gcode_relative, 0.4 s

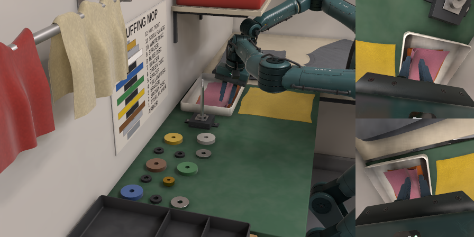R 548 -237 44, 22 0 -98, -98 -1 -22, 22. L 544 -43 41, 20 0 -98, 98 -1 20, 22. Base. Camera 255 1420 700, 27 -85 -44, -95 -30 -1

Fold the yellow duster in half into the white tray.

T1 G91 G1 X-0.8 Y0.2 Z8.3
T2 G91 G1 X0.0 Y0.1 Z7.9
